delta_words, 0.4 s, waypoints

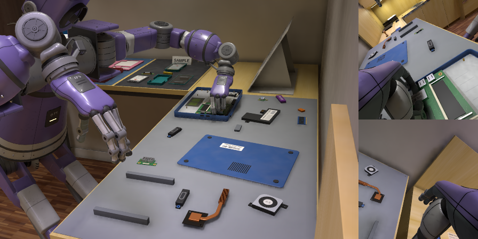R -159 295 588, 0 100 0, 82 0 -58, 96, tips 15 -12 123, 21 106 124, 4 106 125, -13 107 122. L 111 499 1208, -5 100 2, 32 0 95, 7, tips 17 -31 107, 18 -62 109, 6 -45 63, -10 -44 55. Base. Camera 514, -2 39 92, 100 5 0

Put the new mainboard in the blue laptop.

R right 0 L down 5 tipaway 0 close 7t502477485i505523484m500500500r500500500 B500500500
